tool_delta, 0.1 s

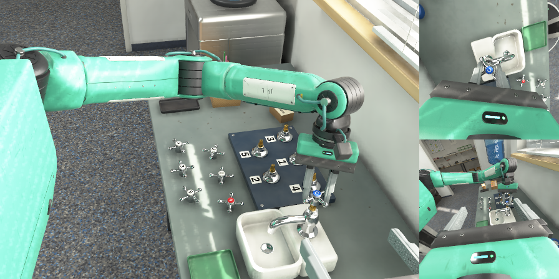R 185 440 328, -19 17 97, 98 4 18, 110. L 224 636 596, -8 96 -27, -97 -2 23, 29. Camera 799, 1 64 77, 100 -1 0

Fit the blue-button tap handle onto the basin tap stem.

R500500500 L500501503500500500490
